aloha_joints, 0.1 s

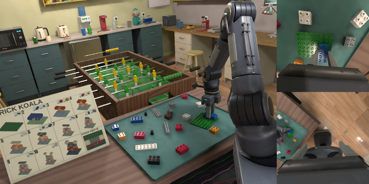R joints 92 -42 96 81 22 95 8, 376 -34 381, 0 0 -100, 0 -100 0, 110. L joints -17 39 -45 114 14 30 32, 396 318 37, 0 0 -100, 90 -44 0, 30. Torso joints 571. Base. Camera -637 341 642, 86 29 -41, 28 -96 -10
[-0.294, 0.672, -0.782, 1.995, 0.250, 0.519, 0.562, 0.28, 1.598, -0.728, 1.683, 1.419, 0.375, 1.661, 0.135, 1.00, 0.571, 0.000, 0.000, 0.000]

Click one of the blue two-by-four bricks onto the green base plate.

[-0.286, 0.678, -0.776, 1.995, 0.254, 0.512, 0.559, 0.00, 1.598, -0.728, 1.683, 1.419, 0.375, 1.661, 0.135, 1.00, 0.571, 0.000, 0.000, 0.000]
